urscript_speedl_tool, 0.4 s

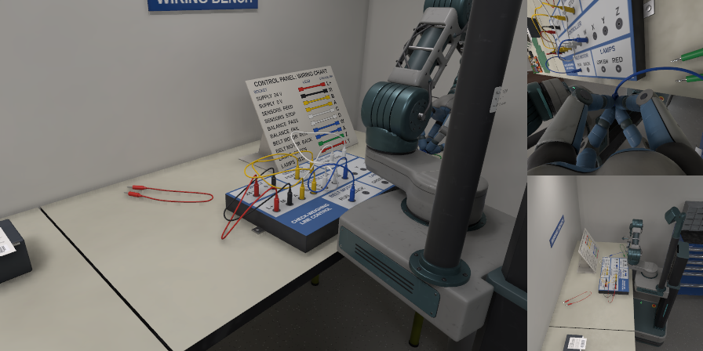R 443 370 1014, -53 73 -44, 85 43 -30, 4, tips 0 -14 154, 12 0 154, 0 9 153, -8 0 152. Base. Camera 1317, 0 41 91, 100 0 0

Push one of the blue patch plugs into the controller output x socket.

speedl(in_tool([-0.034, -0.093, 0.095, 0.27, 0.44, -1.01]), a=5)
rq_move(255)
set_thumb([0.000, 0.000, 0.000])
set_index([0.000, 0.000, 0.000])
set_middle([0.000, 0.000, 0.000])
set_ring([0.000, 0.000, 0.000])
set_base([0.000, 0.000, 0.000])
